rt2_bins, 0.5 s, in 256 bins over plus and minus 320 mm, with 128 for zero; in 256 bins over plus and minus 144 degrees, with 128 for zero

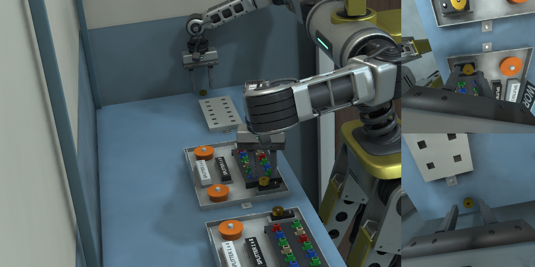R 335 -580 34, 0 1 -100, 100 0 0, 47. L 287 65 63, -1 -1 -100, 94 -35 0, 37. Base. Camera 579 1427 897, -10 -88 -46, -98 16 -10

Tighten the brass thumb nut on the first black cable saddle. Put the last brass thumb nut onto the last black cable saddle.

0 128 128 126 128 128 128 145 128 128 125 128 128 128 169 128 128 128
